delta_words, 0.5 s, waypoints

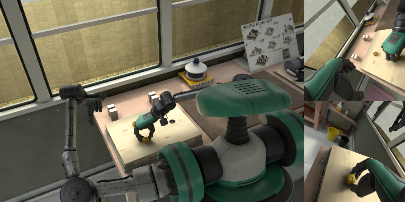R -79 881 887, -1 100 0, -100 -1 1, 17, tips 11 30 124, 24 65 126, 6 59 124, -10 43 56, -22 42 51. L -271 721 865, 0 100 0, -16 0 -99, 70, tips 15 -4 124, 21 -89 126, 4 -90 125, -13 -90 122, -28 -92 108. Base. Camera 950, -3 60 80, 100 6 0

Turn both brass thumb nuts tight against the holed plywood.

R near 2 cw 15 close 17t515518494i497486495m500497498r500500500l501499501 L right 0 open 1t500501500i500500500m500500500r500500500l500500500 B500500500
